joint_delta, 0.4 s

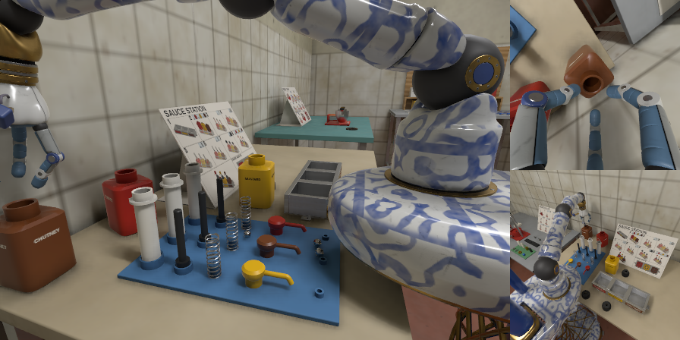R joints -23 61 -1 40 1 66 -1, 698 270 184, 20 8 -98, 90 38 22, 44, tips 0 -33 145, 24 14 145, -25 15 145. Torso joints 568. Base. Camera 186 525 314, 35 -89 -29, -93 -36 -2

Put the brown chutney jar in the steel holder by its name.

R498507498515497470500515t500495501i508504502m492504502
